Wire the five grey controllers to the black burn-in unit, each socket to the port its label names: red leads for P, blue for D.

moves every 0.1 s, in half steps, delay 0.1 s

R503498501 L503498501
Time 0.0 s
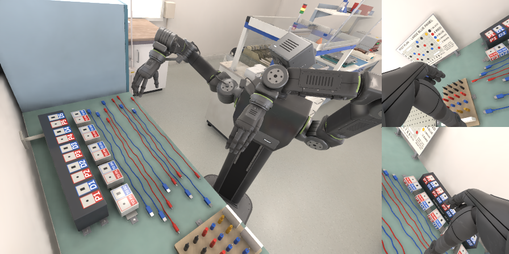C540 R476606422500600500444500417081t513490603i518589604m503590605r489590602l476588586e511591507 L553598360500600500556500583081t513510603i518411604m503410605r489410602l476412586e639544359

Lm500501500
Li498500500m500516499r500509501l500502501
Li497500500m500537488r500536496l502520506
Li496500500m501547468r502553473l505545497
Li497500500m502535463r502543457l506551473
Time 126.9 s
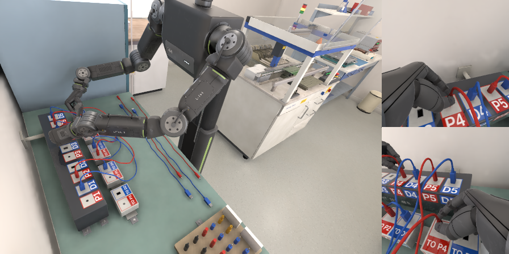C540 R391668444548572450421511440000t516530604i521545605m506537553r491536547l481535543e451619514 L396656395462572557579494561000t513470604i514455605m505462553r491464547l482465543e505611385

Ri501501500 Lt500501500
R501498502t500499500i502502500 L504502502t500501500i500498500
R502494503t500499500i501502500 L506498501t500502500i500497500
R499486506501500502500t499495500i499508500m500499503r500499502l500499502 L509488496t500505500i499492500m500500501r500501501l500500501
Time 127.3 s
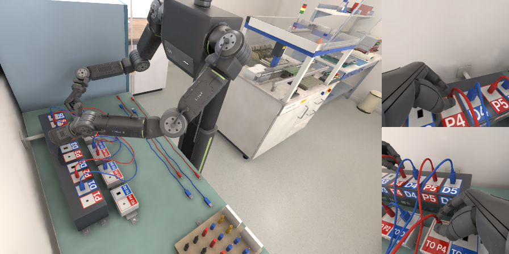C540 R390668444549572450421511439002t516527604i522546605m506537553r491536547l481535543e451619515 L395656395462573557579493561002t513473605i514453605m505462553r491464547l482465543e505611385

R498474511504500502500t497494500i495508500m500499506r500499503 L513476491498500501500t500505500i499492500m500501504r501502503l500501503
R493462519509500506500t497496500i494506500m500499506r500498506l501498505 L524458482496500505500t500503500r500501505
R493454529512500511500t498500500i495503500m499500505l501499502 L535446477492500510500t500500499i499498500m500501506l501501504
R492452539517500515500i497501500m499500504r500500503l501498503 L551436475486502519500t500499500r500500502l501501503e566516463
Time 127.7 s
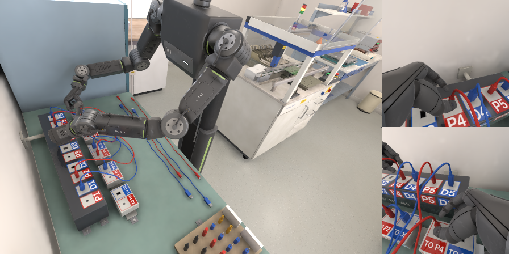C540 R389665446547574452421512440011t513522604i517555605m506536559r491534551l482533546e450617518 L397652393462573556579494561011t513477605i513444606m505463557r491466551l481466546e509612382

R496458548522502519500i497500500r500500502l501499502 L566436473481502525500m500500504r500500502l500500501
R502468557529502522500 L581438474474502529500i500501500l500500501
R506478563533502524500r500500502l500500501 L594446475468502531500m500500502r500500502l500500501
R511486567536502529500i499500500l500500501 L608456478465500526500l501501502
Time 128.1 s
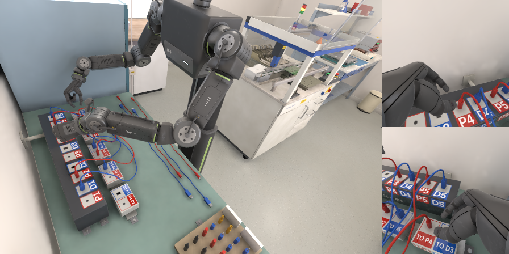C540 R388659452540582460420511442010t513524604i514555605m505536562r491534554l482532549e451615525 L405644389454573550579508560009t513476605i513445605m506464561r491466553l482466548e520615378

R520494569537500530500 L619468483465498519500r500500502l500500501
R526502567540500534500 L625480486463494510500l500500501
R531508568540498534500 L629494491462490501500
R535514566540498534500 L634508495462488494500
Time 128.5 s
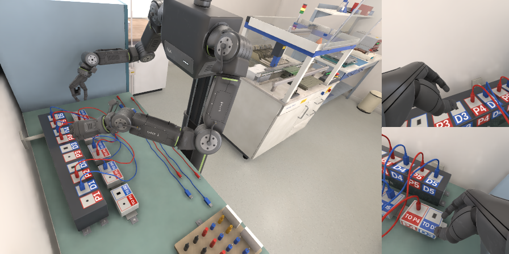C540 R389658464526594477418509444010t513524604i513555605m505536562r491534555l482532550e455612534 L422638386445576535577528558009t513476605i513445605m506464562r492466555l482467550e539619378

R539518565540498534500 L637520500462486490500l501500500
R543522565540498534500e570500525 L639532503461484485500
R547522563540498534500 L641540506459482482500
R550524560538498532500 L640546507458480477500e614488573
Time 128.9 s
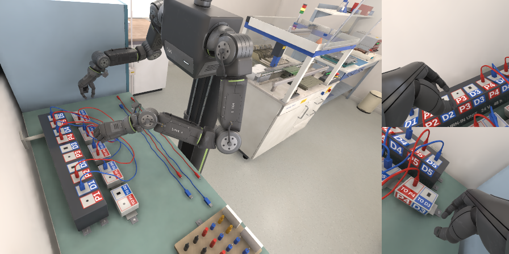C540 R395662476506600500417505445010t513524604i513555605m505536562r491534555l482532550e467610541 L445641385448584512574538556009t513476605i513445605m506464562r492466555l482467550e563621387

R551524558536500531500 L636552509457480476500e606482578
R551524555534498530500 L630556511459480475500
R550522553533498528500 L626558512459480472500
R551520550531498528500 L622558512462480468500
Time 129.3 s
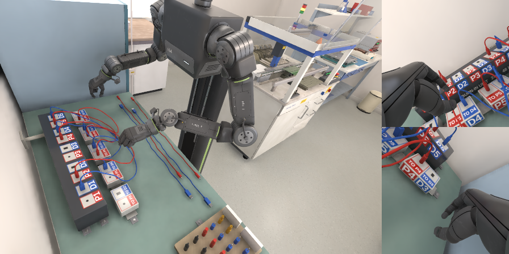C540 R401665485491598517416502445010t513524604i513555605m505536562r491534555l482532550e477610542 L464648385457590491573541555009t513476605i513445605m506464562r492466555l482467550e575619396

R550520549529498526500 L617558513463478467500
R549518544528498524500 L612558512463480467500e552472574
R546518544527498523500 L607558512464480464500e542474566
R545518542527498523500 L603556510465482463500
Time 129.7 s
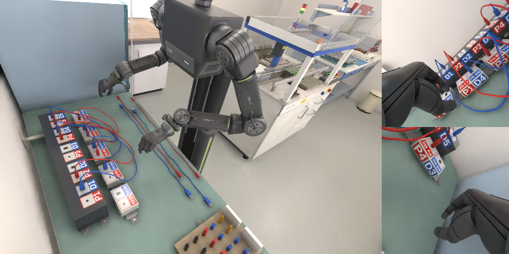C540 R408668493477592532417498444010t513524604i513555605m505536562r491534555l482532550e490610542 L482656386474591469573540555009t513476605i513445605m506464562r492466555l482467550e586614409

R542518541524498522500 L596554510467482462500
R540516538523498520500 L587548507470484460500
R536514536522498519500e558488485 L578544505474484457500
R532512534521498517500e547486490 L567538503477484455500
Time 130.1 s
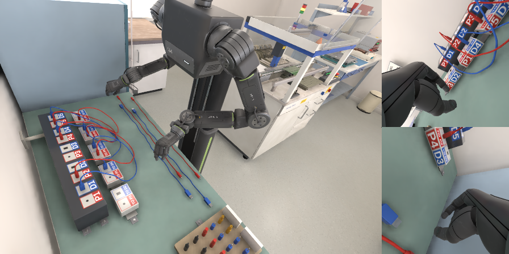C540 R415670500466583543418496443010t513524604i513555605m505536562r491534555l482532550e503608539 L499665387495587451576535555009t513476605i513445605m506464562r492466555l482467550e590611417

R530512530518498517500e537488494 L559534501480486453500
R525512527517498515500e532490493 L550530503485488452500
R523514523514498514500e526492492 L544528502486490454500e479508541
R519514521513498513500e518492495 L538526499489490459500e478506539
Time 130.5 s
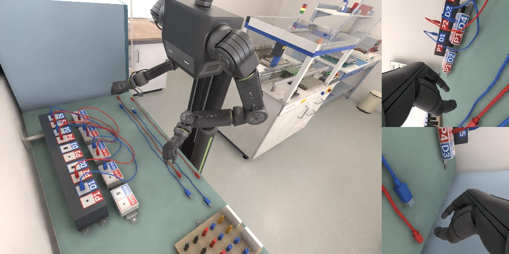C540 R419672506458575551419495442010t513524604i513555605m505536562r491534555l482532550e510607537 L509670388520579442578523558009t513476605i513445605m506464562r492466555l482467550e589611423

R517514518512498511500e511494498 L532526498491492465500
R514518514510498508500e502496503 L525526498493494471500
R509520511506498506500e498498504 L521526498494496480500
R506516506e495500503 L513518498497498488500
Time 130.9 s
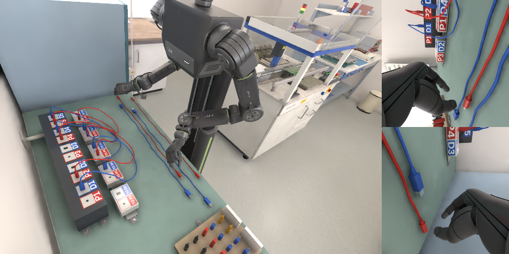C540 R422674509453568556420493440010t513524604i513555605m505536562r491534555l482532550e512605537 L516674387538570439579510560009t513476605i513445605m506464562r492466555l482467550e586612428

hold
hold
hold
hold
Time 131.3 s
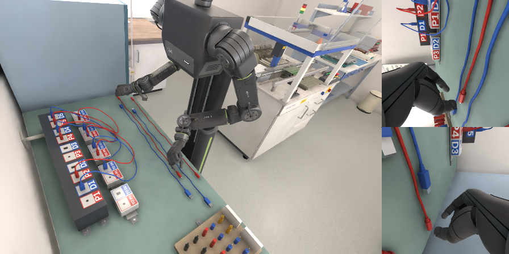C540 R423676510452567556420493440010t513524604i513555605m505536562r491534555l482532550e511605537 L517676387542567439579507561009t513476605i513445605m506464562r492466555l482467550e585613429

hold
hold
R497500499 L496502498
R494500499
L496502498
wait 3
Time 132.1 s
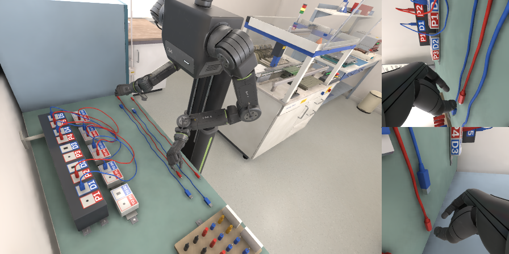C540 R422676510452567556421493440010t513524604i513555605m505536562r491534555l482532550e511606537 L517676387542567439579507561009t513476605i513445605m506464562r492466555l482467550e584613429

R502510499e494504502 L499512498
R502522499503498501500e486506504 L499522498
R502530499e479508505 L499530498
R501532497e476508504 L499530498
R499528498 L500528500500500500500
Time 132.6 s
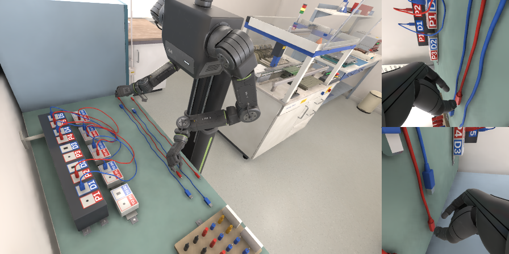C540 R422679510451566556421493439010t513524604i513555605m505536562r491534555l482532550e509606538 L517679387542567438579507561009t513476605i513445605m506464562r492466555l482467550e583614428

R499522498 L500524500
R500516500 L500516500
L499510498
hold
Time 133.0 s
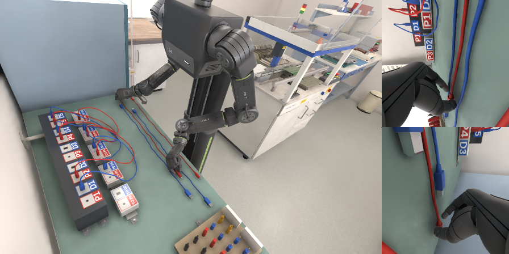C540 R422683510451566557421494439010t513524604i513555605m505536562r491534555l482532550e507608537 L517683387542567438579507561009t512476605i513445605m506464562r492466555l482467550e581615428

L501504497
R499502498 Lt502500500
Rt501502500i500497500 Lt502497500i500503500
Rt501504500i501495500 Lt502495500i500505500
Ri500495500 Li500506500
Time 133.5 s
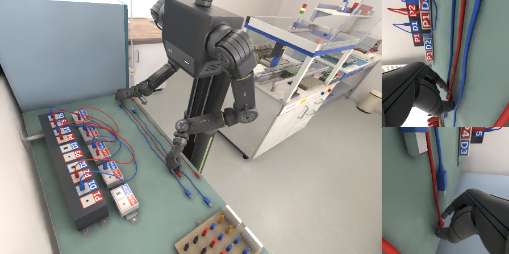C540 R422683510451566557421494439009t512524604i513555605m505536562r491534555l482532550e507608537 L517683387542567438579507561008t510476604i513446606m506464562r492466555l482467550e581615428

Rt501504500i500494500 Lt503495500i501506500
Rt501504500i500495500 Lt502495500i501507500
Rt502504500i501494500 Lt502495500i501508499
Rt501503500 Lt502499500i501505499
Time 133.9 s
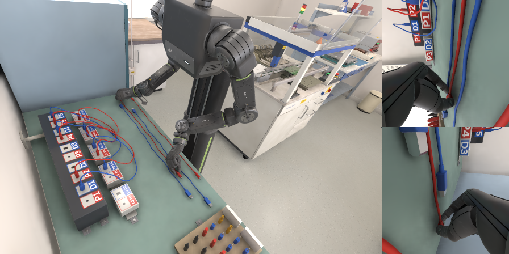C540 R422683510451566556421494439002t511528604i513548606m505536562r491534555l482532550e507608537 L517683387542567438579507561001t511471605i513451607m506464562r492466555l482467550e581615428

Rt502504499i501494498 Lt502494498i501509497r500500499
Rt502508497i502491496m500500498r500500498l500501499 Lt502490496i502513495m500500498r500500497l500500498
Rt502512496i502488495m500500497l501500498 Lt503487495i503515494m500500497
Rr500500498l501500498
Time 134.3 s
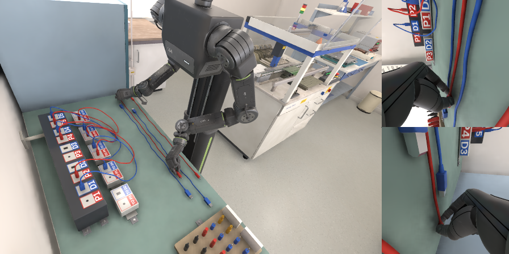C540 R422683510451566556421493439000t512529604i514546606m505536561r491534554l482533549e507608537 L517683387542567438579507561000t511469604i513453606m506464561r492466554l482467549e581615428

Rt502512496i502488495m500500497r500500498l501501498 Lm500500497r500500498l501500498
Rt502510497i502490496r500500498l501500498 Lt502489497m500500497r500500498
Rt501506499i501493498m501500497r500500498l500500498 Lr500500498l501500498
Rt501507498i501492497r500500498l500500498 Lm500500497r500500498l500500498
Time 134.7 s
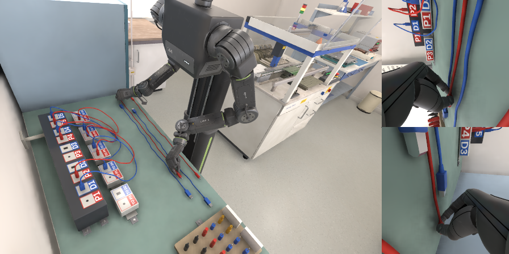C540 R422683510451566556421493439000t512530604i514546605m505536558r491534552l483533547e506608537 L517683387542566438579507561000t512468604i514453606m506464558r492466552l483467547e581615428

Rt501509497i501491497m500500497r500500498
Rt502508497i502492497r500500498l500501498 Li502515494m500500497r500500498l500500498
R501498497t502507498i501493498m500501499r500501498l500501499 L500502500
R504490492497500499500t502508498i502491497m500501499 L498492497503500501500
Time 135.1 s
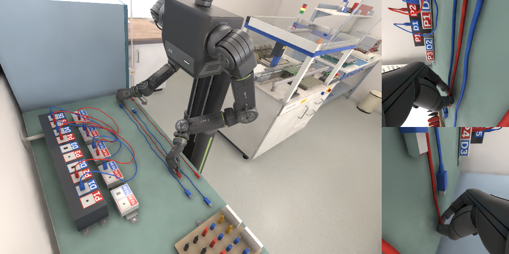C540 R422683510451566556421493439000t512530604i514546606m505536555r492534550l482533545e507608537 L517683387542566438579507561000t512468604i514453606m506464555r492466550l482467545e581615428

R509478484493500497500t501509497i501490496r500501499l500501499 L494478492506500501500t502489496m500499499r500499499l500499499
R518466466486500497500t501506499i501494498r500501499 L487466480511500505500t502491497i502512496
R529460449478500496500t501505498i500495498m500500501l500500501e516480513 L478456467517498508500t501494498i500508497m500499500
R542456426468500495500r500500501e513478520 L467452455522498512500t501494498i500506498m500500501r500499500l500499500
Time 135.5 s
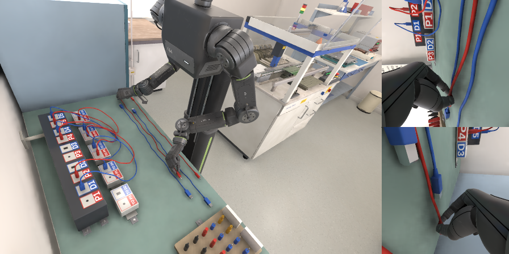C540 R423681508452568554421492439000t512529604i514546605m505537554r492535548l482535543e508607538 L516681386541568440579506561000t512469604i515454606m506463553r492466548l482466543e582615428

R551452411462498494500m500500502e513478520 L459450443528496513500m500500502r500499501l500500501
R556448397457496490500t501506498i501494498e519480511 L450450437530498516500m500500502
R558446389457494486500t501508498i501493497e521484503 L445450436532498519500t502494498m500500502
R559444383456492481500t501509498i501492497m500500499r500500499e518490498 L444452434533500521500
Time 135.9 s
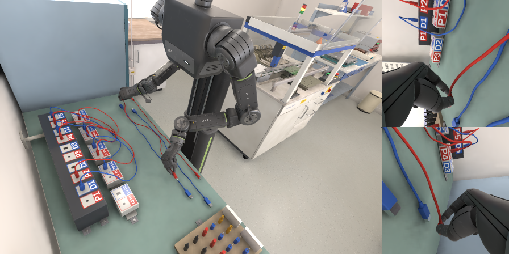C540 R431674495454579541421484441000t512529604i514546605m505537555r492535549l482534545e511604540 L510674379538578450577503563000t511470604i514453606m506463555r492465549l482466544e583615424

R558446379459492479500t502510497i502491496m500500498l500501499e509496496 L441454434533500521500
R556444378461490478500t502511496i502489496r500501498e501504494 L441454434533500521500
R553446378462488475500t502512496i502488496m500500498l500501499 L439456435532500522500
R550446377462486475500 L439456438532502522500
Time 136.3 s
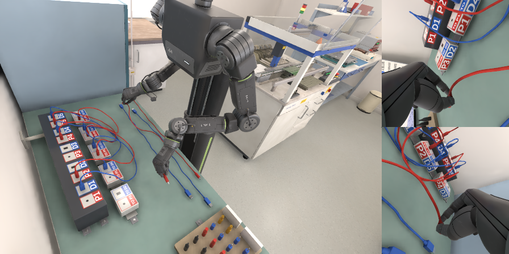C540 R441664473463591518421479442000t512530604i514546605m505537554r492536548l481535544e513603539 L500666368528591468577499564000t512470604i514453606m506463556r492464549l482466544e578619413

R547446377462486475500 L437458439533502524500
R543446374463486474500i502488495l501500499 L435458440533502524500
R539448372462484472500 L437458441534502523500
R536450370464482471500e452552460 L437458441534502523500
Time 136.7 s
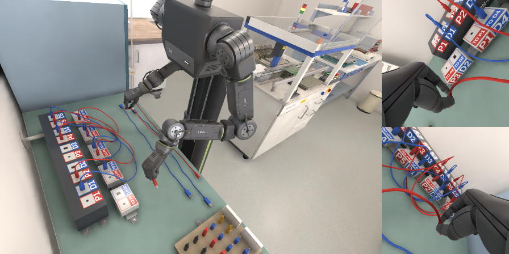C540 R448657456473596499422478441000t512530604i514546606m505537553r492536547l481535543e511606536 L491661360517597482577498563000t512470604i514453606m506463556r492464549l482466544e573621404

R532452368464482471500e424558459 L433458444536502524500
R526456367466482470500e417562448 L432460445536502524500t501493498r500501501l500500501
R522460365466482470500e415560434 L430462446534504525500i501507498
R517466363467480469500e402558426 L428462447534504525500
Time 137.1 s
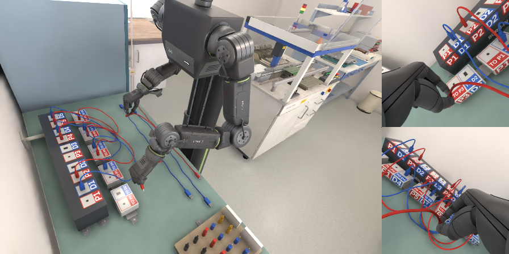C540 R455649432491597477424478438000t512530604i514545605m505537553r492536547l482535543e500617527 L479654350504600503579495562000t512470604i514453606m506463556r492465550l482466545e563622391

R513472361466480467500e397554418 L428464450534504525500t501492498i501508498e445486426
R504480360468480466500e379546413 L428464450537504526500t501491497i501509497m500500499r500499499l501500499e449478421
R498488357470480467500e380536404 L427468453537504526500t502490497i502510496e445476426
R491496357474480465500e370524400 L427472455538504525500t502489496i502511495m500500498r500499498l500499498
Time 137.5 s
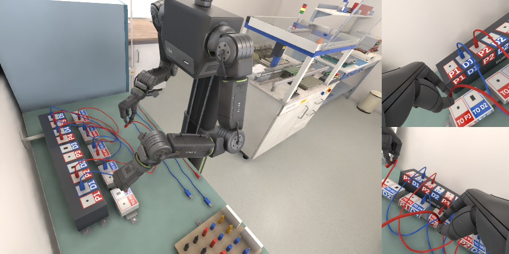C540 R458645410511591461427480434000t512530604i514545605m505537553r492536547l482535543e483625513 L468649342491597522581495559000t511470604i513454606m506463555r492465549l482466545e554619379

R483506357478480464500e373510393 L426476458538506525500t502487496i502512496
R476520360486480461500e362496388 L427482463538508525500i502512495m500499498r499499498
R469534364494480458500e368482379 L430488468538508525500
R462548376504480459500e383470376 L435500471539508522500t503488496i502513495
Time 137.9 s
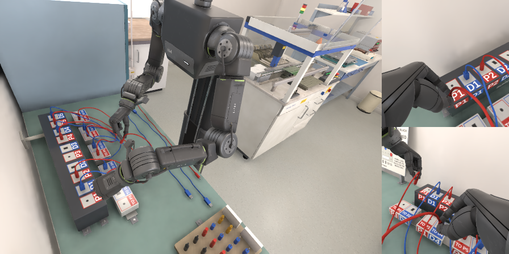C540 R457646387533582454432487428000t512530604i514545605m505537553r492536547l482535543e464625496 L456645336480588542584493554000t511469604i514454606m506462553r492464547l482465543e543616372

R460560390509482460500 L441510477535508520500
R463564412511486466500 L453520484530508516500
R467566433509492474500 L466528492521506513500
R477560458506496484500 L479532497513504508500
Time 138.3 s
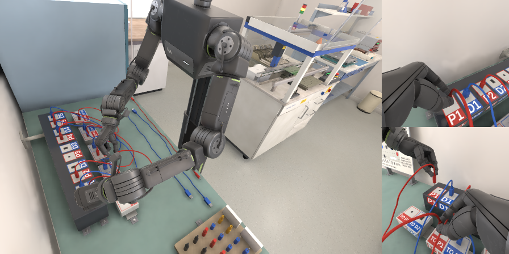C540 R453654371552576461438502422000t512530604i514545605m505537553r492536547l482535543e453621482 L447646333474578558586492550000t511469604i514454606m506462553r491464547l481465543e534613369

R483552478 L488530501
R490534492501500497500 L495520503
hold
R498506501t502510497i502491496 Lt503491497i501508497
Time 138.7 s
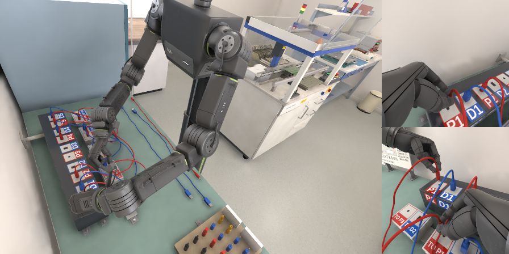C540 R450663366558573464440509421000t512530604i514545605m505537553r492536547l482535543e450618474 L444651332472573563588492548000t511469604i514454606m506462553r491464547l481465543e529612368

Rt501506498i501494498 L501500502t503494498i501505498m500501501r500500501
Rt501505499i500496499m500500501r500499501l500499501 Lm500501502r500501501l501501501
Rm500500502r500499502l500499502 Lr500501502l501501502
Ri501494498 Lm500500502
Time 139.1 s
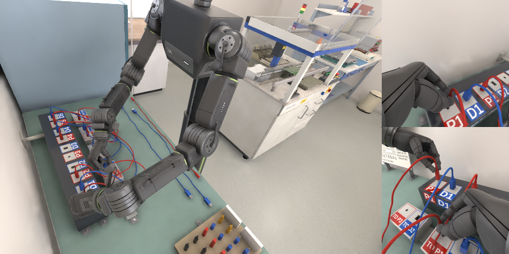C540 R450664365558573464440508421000t511529604i513546606m505537553r492536548l482535543e451618474 L444652332472573562588493548000t512470604i514453606m506463554r491464548l482465544e529612368

Rm500500502
R503498505 L501496504502500499500
L502496506
hold
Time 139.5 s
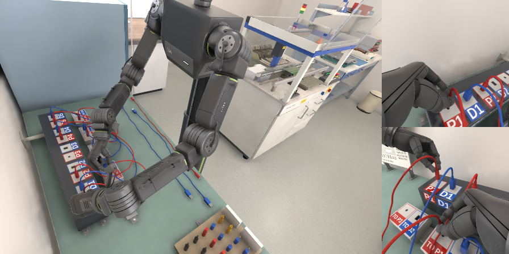C540 R450663365558573464440508421000t511529604i514546606m505537556r492535549l482534544e451618474 L444652332473573563588492548000t512470604i514453606m506463556r491465549l482466545e529612368

hold
R501498504
hold
hold
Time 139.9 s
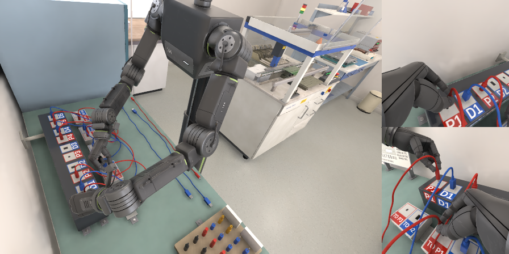C540 R450663366558573464440508421000t511529604i514546606m505537556r492535549l482534544e451619474 L444651332473573563588492548000t512470604i514453606m506463556r491465549l482466545e529612368

hold
R500498500510500501500 L502498503496500501500
R499496498520500501500 L502500503492500503500
R499496498521500503500 L501504502492500503500
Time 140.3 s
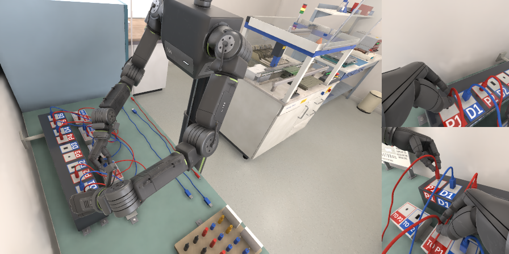C540 R450663366558575467440511421000t511529604i514546606m505537556r492535549l482534544e451618473 L444651332473574562588493548000t512470604i514453606m506463556r491465549l482466545e529612368

R497496499518500502500 L501506502
R498500501 L499508503
R501504502 L501508504
R502506503 L501508504
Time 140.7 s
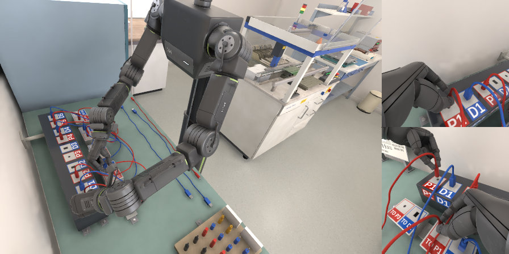C540 R450664366557577472440517422000t511529604i514546606m505537556r492535549l482534544e450617471 L444653332472575560588494548000t512470604i514453606m506463556r491465549l482466545e529612369

R502508503 L502510503
R501510504
R499510503 Lt501493498i501507498
R499508503 Lt501491498i501508498
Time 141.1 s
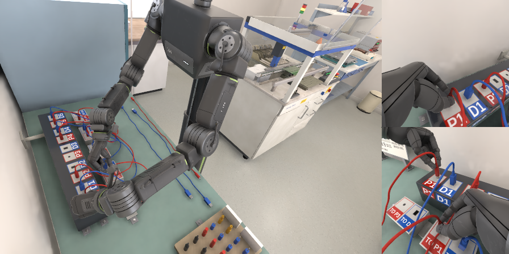C540 R450665366557577473440517422000t512529605i514546605m505537556r492535549l482534544e450617470 L444654332472575560588495548000t512470604i514453606m506463556r491465549l482466545e529612369

Rt502507498r500500501l501500501 Lt501490497i501509497m500500499r500500499l500500499
Rt501509497 Lt501489496i501510496m500500498
Rt501510497i501493498m500500499r500500499l500500499 Lt501487496i501511496r500499498l500499499
Rt500510497i501492497m500500498 Lt501487495i502512496m500500498l500499499
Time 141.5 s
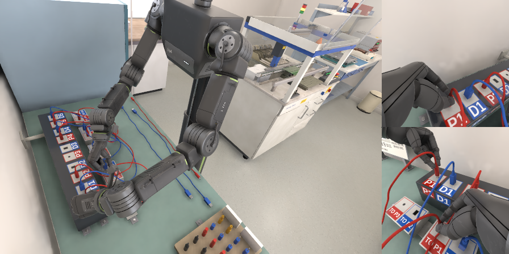C540 R450665366557577472440517422000t513530604i514546605m505537556r492535550l482534545e450617470 L444654332472575560588495548000t512470604i514454606m506463554r491465549l482466544e529612369

Rt501511496i502490496r500501498
Rt501514495i502487495m500500498l500501499 Lt502485495i503513495
Rt501515494i502487494 Lt502484494i503514494
Ri502486494r499500499 L498504504i502515494
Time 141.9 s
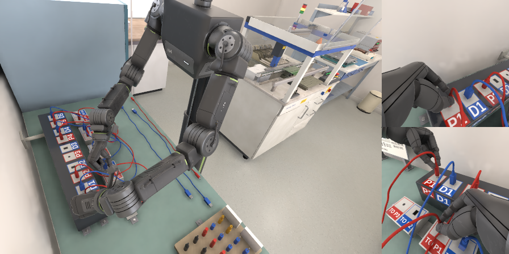C540 R450665366557577472440517422000t513530604i514545605m506538553r492536548l482535543e450617470 L444654332472575560588495548000t512469604i516454606m506463553r491464547l481465543e529612369

R501508504 L498504504
R501512504 L498508504
R499514503t500514495 L499510506i499516493
R499516503 L501514504
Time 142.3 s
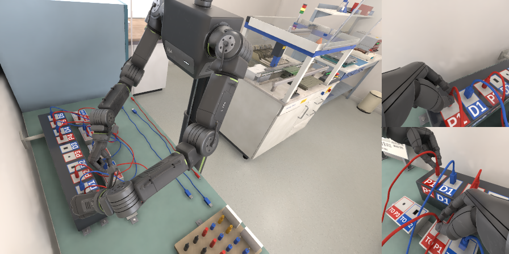C540 R450666366557577472440517422000t514530604i517545606m506537553r491536547l481535543e450617470 L444654332472575560588495548000t513468604i517454606m506463553r491464547l481465543e529612369

R499518503 L499516503
R498522504 L498518501
R498524504 L497518502
R498526504 L497520502
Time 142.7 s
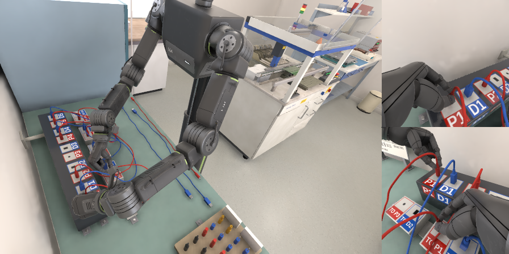C540 R451666365557577472440516422000t516530604i518545606m506537553r491536547l481535543e451617469 L445655332471574560588495548000t515468604i519454606m506463553r491464547l481465543e528612369

R497526507
R497526507
Lt499486495
hold
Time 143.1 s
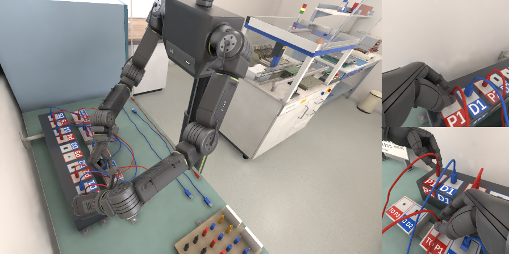C540 R451667365557577471440516422000t518531604i518546606m506537553r491536547l481535543e451617468 L445656332471574560588495548000t515468604i519454606m506463553r491464547l481465543e527612369

hold
hold
L498516504
L496514505499500498500
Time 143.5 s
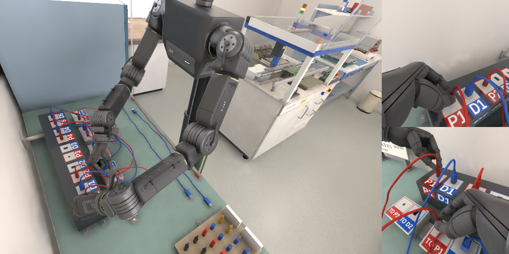C540 R451667365557577471440516422000t518532603i518547606m506537553r491536547l481535543e451617468 L445656332471574560588495548000t515469604i519454606m506463553r491464547l481465543e527612369

hold
R499520513503500501500 L497510507
hold
Lt499487495
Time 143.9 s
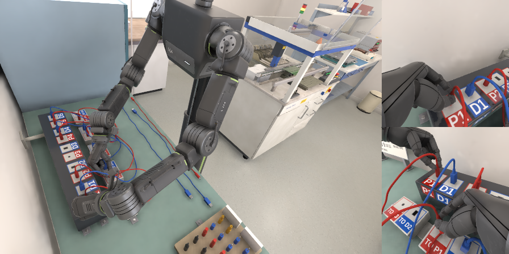C540 R450667365557577471439516422000t519534603i519550607m506537553r491536547l481535543e451617469 L444656332471575560588495548000t515469604i519454606m506463553r491464547l481465543e528612369

R501512509t496509497 L499504506t500494498i498508497
R502500506 L500496507t501500500i500499500
R503490508t495508497i497482493 L500492507t500501500
R501480509 Lt500501500i501499500
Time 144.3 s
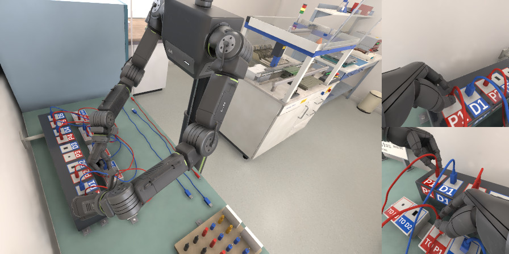C540 R450667365557577472439516422000t518534603i516549606m506537553r491536547l481535543e451617469 L444656332472575560588495548000t515470604i519452607m506463553r491464547l481465543e528612369

R501462509t497508497i500485494 L501492504t500502500i500498500
R500440507t499507498i502488496 L502492503t500503500i500496500m500500501r500500501l500500501
R502424506t499504499i501492498 L507484496t499510500i498490500m500501505r500501504l500501503
R502414503t499504499i500494498m500500501r500500501l501499501 L512474485t498508500i497491499m500500505
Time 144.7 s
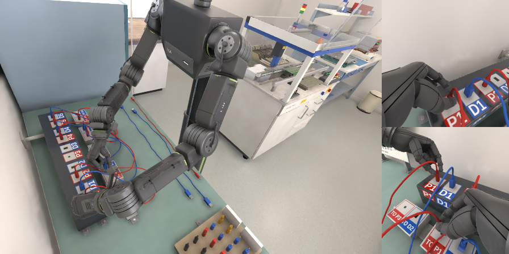C540 R450661366557577472439517422000t514531604i514547606m506537553r491536547l481535543e450617471 L444655333472575560588495548004t515473604i519450606m506463554r491464548l481465544e529613369

R503414501m500500502 L517462472501500502500t499504500i496494499m500500505r500502505l501502504
R503420498i501495498r500499502 L522452461505502504500t499500500m500500505r500500503l500500502
R506434494t500504499i501494498r500500501 L523456456507502507500i497500500r500500502l500500501
R511450491t499502501i500499501m500499508r500498507l500498506 L521466457508504509500r500500502l500500501
